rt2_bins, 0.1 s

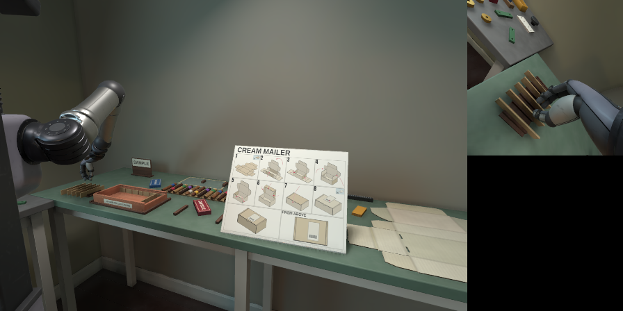R 536 -3 80, 1 1 -100, 49 87 1, 11, tips 13 28 104, 20 51 105, 5 51 105, -8 34 55. Base. Camera -627 -513 411, 97 -14 -20, -14 -99 1

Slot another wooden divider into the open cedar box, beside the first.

0 135 142 124 128 128 128 221 128 128 128 128 128 128 128 128 128 128 128 128 128 128 128
